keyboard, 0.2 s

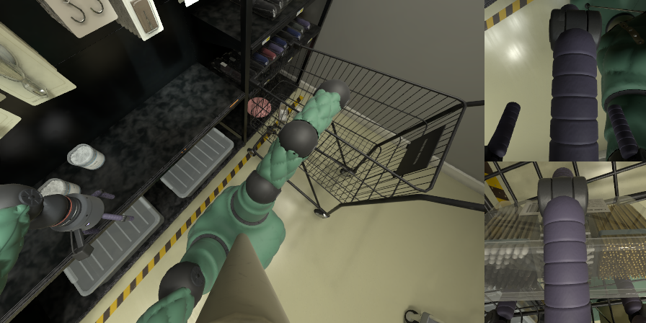R 405 922 532, 1 100 3, 90 1 -43, 102. L -392 524 27, 0 100 0, 64 0 77, 102. Camera 1456, 0 93 36, 100 0 0

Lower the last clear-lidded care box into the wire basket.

R> d1 r26
